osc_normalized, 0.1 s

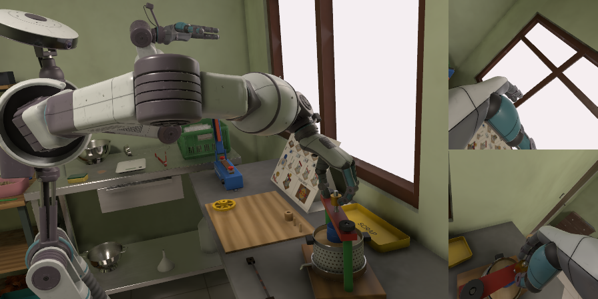R 686 -524 238, -1 2 -100, 28 -96 -2, 32, tips 21 32 153, 34 84 155, 9 84 154. L 610 95 720, 71 -69 -17, -69 -72 3, 119, tips 21 14 152, 30 -130 154, 6 -130 154. Base. Camera 109 -1245 631, 35 90 -26, 92 -38 -11

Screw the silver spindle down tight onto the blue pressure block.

[-0.002, -0.001, 0.002, -0.002, -0.011, 0.323, 0.46, 0.000, 0.000, 0.000, 0.000, 0.000, 0.000, 0.000, 0.000, 0.000, 0.000, 0.000, 0.000, 0.000, 0.000, 0.000, -1.00, 0.000, 0.000, 0.000, 0.000, 0.000, 0.000, 0.000, 0.000, 0.000, 0.000, 0.000, 0.000]
